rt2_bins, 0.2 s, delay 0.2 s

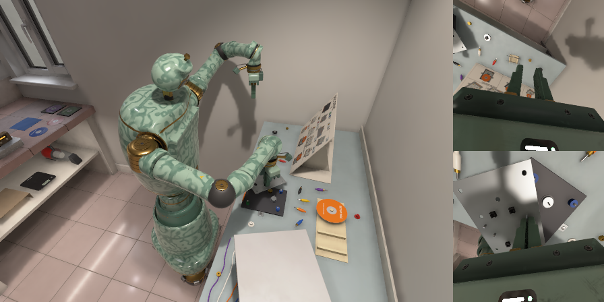R 510 -60 79, 0 0 -100, 60 -80 -1, 2. L 391 311 311, 1 0 -100, -17 99 0, 21. Base. Camera 547 -797 857, -21 75 -63, 97 23 -5

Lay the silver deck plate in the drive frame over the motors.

0 128 128 128 128 128 128 255 128 128 128 128 128 128 205 126 128 124
